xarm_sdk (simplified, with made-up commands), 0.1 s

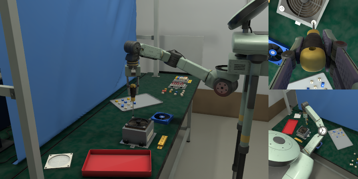R 716 219 265, 1 0 -100, 92 38 1, 30. Base. Camera 257 1463 712, 32 -89 -31, -94 -33 -2
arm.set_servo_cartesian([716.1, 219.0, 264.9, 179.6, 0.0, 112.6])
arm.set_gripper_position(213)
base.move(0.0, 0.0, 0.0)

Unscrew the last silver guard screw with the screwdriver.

arm.set_servo_cartesian([716.6, 218.0, 262.9, 179.8, -0.1, 142.7])
arm.set_gripper_position(151)
base.move(0.2, -0.1, 0.0)
